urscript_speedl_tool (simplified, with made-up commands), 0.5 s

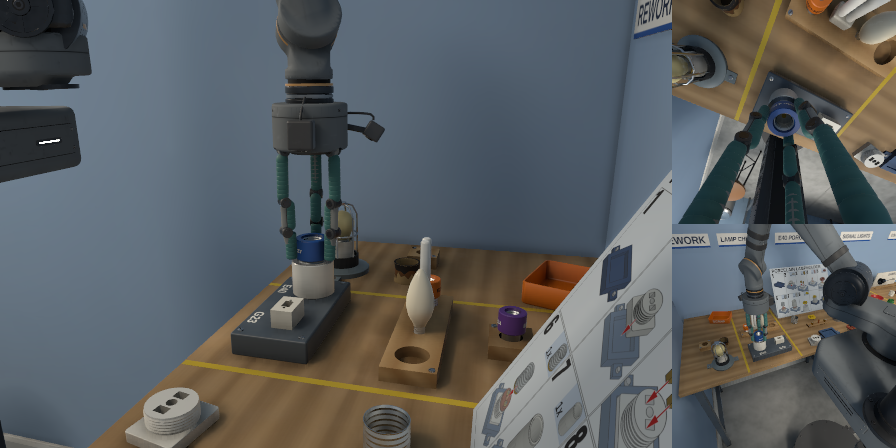R -37 227 713, -1 100 0, 79 1 -61, 46. Camera 326, 0 26 96, 100 2 0

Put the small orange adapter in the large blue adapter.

speedl(in_tool([0.000, 0.000, -0.009, 0.00, 0.00, -0.06]), a=5)
rq_move(134)
